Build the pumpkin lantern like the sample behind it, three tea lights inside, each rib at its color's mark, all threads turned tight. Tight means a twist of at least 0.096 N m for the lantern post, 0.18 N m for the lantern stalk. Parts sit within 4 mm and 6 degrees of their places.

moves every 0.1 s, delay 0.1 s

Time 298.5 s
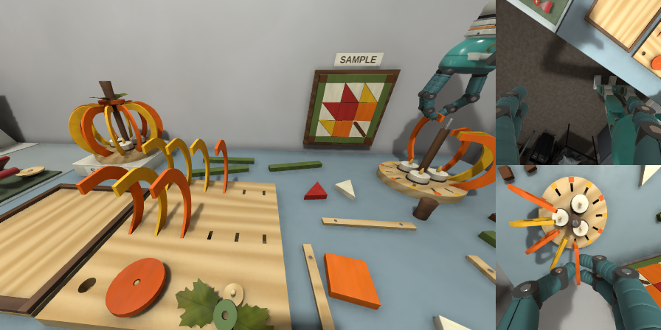C529 R616519356496600508405494532000t500490645i512507646m488507646e628445280 L397479231500600499590500544126t500575645i512426647m488426647e384439159 E475529

R499509500
R499510499
R499508499
R500505500
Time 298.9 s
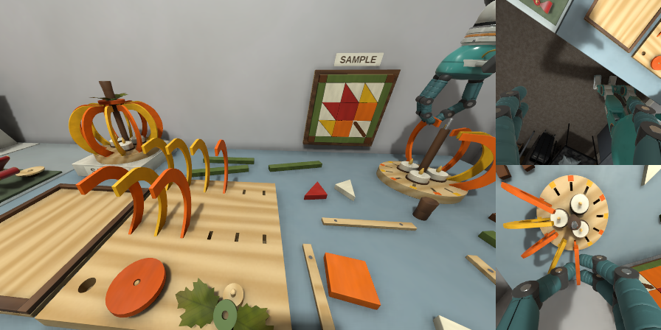C529 R616523356496600508405494532000t500490645i512507646m488507646e628446280 L397479231500600499590500544126t500575645i512426647m488426647e384439159 E475529

hold
hold
hold
R500503500
R500507500
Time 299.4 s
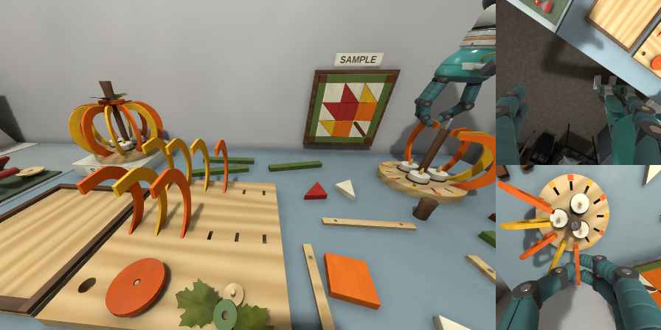C529 R616524356496600508405493532000t500490645i512507646m488507646e628446281 L397479230500600499590500544126t500575645i512426647m488426647e384439159 E475529

R500508500
R500506500
R500504500
hold
